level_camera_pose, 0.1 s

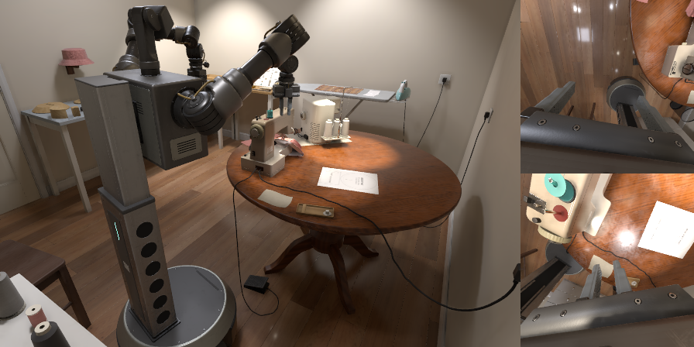R 112 358 1314, 0 100 1, 98 0 18, 22. L -333 336 1636, 0 100 0, 72 0 -69, 110. Base. Camera 1448, 0 45 89, 100 0 0
R528589579500600501598500518022 L417584659500600500572500431110 B500500500

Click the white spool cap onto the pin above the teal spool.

R535596566500600501594500534022
